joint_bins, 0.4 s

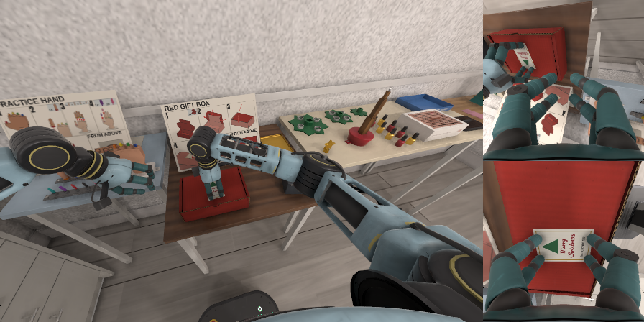R joints 67 12 -71 80 63 -98 -121, 496 -8 88, 5 -1 -100, -100 -7 -5, 64, tips 18 -39 131, 19 41 131, -19 41 130, -19 -39 131. L joints 87 66 -82 118 92 -70 -42, 475 181 198, 26 -35 -90, 10 94 -33, 18, tips 18 17 131, 19 -17 131, -19 -17 131, -19 17 131. Torso joints 683. Base. Head -15 46. Camera 129 -19 585, 67 -18 -72, -26 -97 0

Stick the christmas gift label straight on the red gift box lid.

134 149 138 163 133 115 137 157 128 124 129 128 131 129 128 131 129 128 124 128 128 129 128 130 128 128 129 41 128 128 128 128 128 128 128 128 128 128 128 128 128 128 128 128 128 128
